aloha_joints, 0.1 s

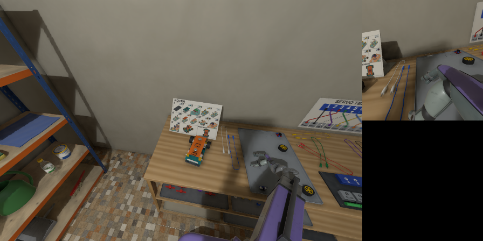R joints 38 71 75 63 -54 -30, 630 -219 884, 29 67 -69, 92 -39 0, 76, tips 15 2 122, 24 93 122, 6 93 123, -8 32 78, -19 32 71. Torso joints 691. Base. Camera 39 184 1680, 75 13 -65, 17 -99 0
[0.655, 1.238, 0.075, 1.092, -0.939, -0.525, 0.81, 0.015, 0.002, 0.122, 0.024, 0.093, 0.122, 0.006, 0.093, 0.123, -0.008, 0.032, 0.078, -0.019, 0.032, 0.071, 0.691, 0.000, 0.000, 0.000]

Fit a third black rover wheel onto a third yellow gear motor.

[0.760, 1.266, 0.085, 1.034, -0.989, -0.544, 0.81, 0.015, 0.002, 0.122, 0.024, 0.092, 0.122, 0.006, 0.093, 0.123, -0.008, 0.032, 0.078, -0.018, 0.032, 0.071, 0.691, 0.000, 0.000, 0.000]
